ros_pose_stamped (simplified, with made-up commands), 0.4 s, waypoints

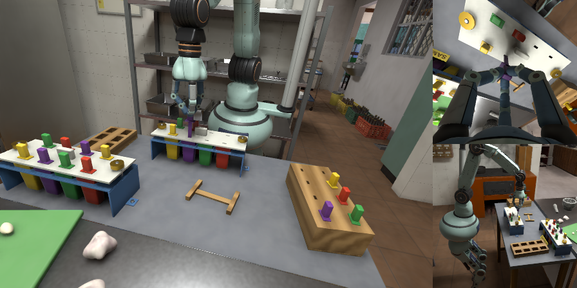R 400 -71 183, -1 1 -100, -9 100 1, 8, tips 0 -10 145, 11 6 146, -11 7 146. Base. Camera 947 177 383, -86 -24 -45, -31 95 8
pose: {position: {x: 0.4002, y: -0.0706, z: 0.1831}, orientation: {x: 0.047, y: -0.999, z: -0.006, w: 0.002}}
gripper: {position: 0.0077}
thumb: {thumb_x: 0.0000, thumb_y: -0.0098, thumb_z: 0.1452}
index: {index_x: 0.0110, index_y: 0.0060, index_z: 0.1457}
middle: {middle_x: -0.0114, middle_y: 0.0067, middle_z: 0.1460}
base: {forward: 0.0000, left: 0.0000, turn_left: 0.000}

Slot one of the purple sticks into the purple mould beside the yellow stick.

pose: {position: {x: 0.3988, y: -0.0722, z: 0.1450}, orientation: {x: 0.047, y: -0.999, z: -0.010, w: -0.002}}
gripper: {position: 0.0000}
thumb: {thumb_x: 0.0000, thumb_y: -0.0018, thumb_z: 0.1411}
index: {index_x: -0.0070, index_y: 0.0010, index_z: 0.1357}
middle: {middle_x: 0.0066, middle_y: -0.0003, middle_z: 0.1350}
base: {forward: -0.0001, left: -0.0002, turn_left: 0.000}
